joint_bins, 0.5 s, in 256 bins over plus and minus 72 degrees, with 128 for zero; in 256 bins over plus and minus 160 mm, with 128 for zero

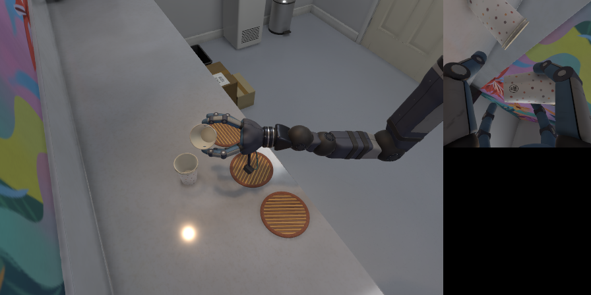R joints 25 -1 107 6 -17 -1, 482 -256 148, 86 -50 -1, 0 -2 100, 109, tips 0 -76 147, 49 -1 148, -1 49 148, -72 0 147. Torso joints 421. Base. Camera 660 182 711, -27 -54 -80, -89 45 -1

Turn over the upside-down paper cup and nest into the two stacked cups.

123 126 122 124 137 193 181 128 128 128 128 128 128 128 128 128 128 128 128 128 128 128 128
